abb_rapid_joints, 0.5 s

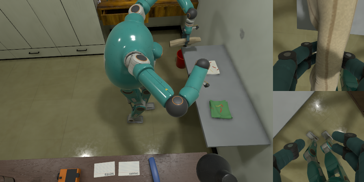R joints 79 85 -66 126 -83 85 10, 358 -276 980, -1 0 -100, -64 -77 1, 44, tips 0 -31 146, 12 30 147, -12 30 147. L joints 110 70 -107 114 -77 65 -27, 417 219 954, 0 -1 -100, 6 -100 1, 19, tips 0 34 145, 12 -1 147, -12 -2 147. Torso joints 482. Base. Camera 35 -808 1840, -3 53 -85, 100 -2 -5
T_ROB_R: MoveAbsJ [79.5,84.8,-66.2,126.1,-82.7,85.1,9.7], vmax, fine, tool0;
T_ROB_R: g_MoveTo 44.4;
T_ROB_R: Set_thumb [0.0,-31.4,145.5];
T_ROB_R: Set_index [11.5,30.1,146.8];
T_ROB_R: Set_middle [-11.5,30.1,146.9];
T_ROB_L: MoveAbsJ [110.4,70.2,-106.9,114.1,-77.1,65.0,-27.1], vmax, fine, tool0;
T_ROB_L: g_MoveTo 18.6;
T_ROB_L: Set_thumb [0.0,34.0,144.8];
T_ROB_L: Set_index [11.5,-1.2,147.1];
T_ROB_L: Set_middle [-11.5,-2.3,146.7];
Set_torso [481.7];
Set_base [0.0,0.0,0.0];

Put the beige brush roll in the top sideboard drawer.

T_ROB_R: MoveAbsJ [79.5,84.4,-66.3,125.4,-82.8,85.1,9.3], vmax, fine, tool0;
T_ROB_R: g_MoveTo 44.8;
T_ROB_R: Set_thumb [0.0,-31.9,145.5];
T_ROB_R: Set_index [11.5,30.2,146.7];
T_ROB_R: Set_middle [-11.5,30.3,146.8];
T_ROB_L: MoveAbsJ [110.2,69.8,-106.8,113.2,-76.8,65.0,-27.6], vmax, fine, tool0;
T_ROB_L: g_MoveTo 4.0;
T_ROB_L: Set_thumb [0.0,24.4,143.5];
T_ROB_L: Set_index [11.5,7.7,142.8];
T_ROB_L: Set_middle [-11.5,6.2,142.3];
Set_base [-118.7,19.4,0.0];
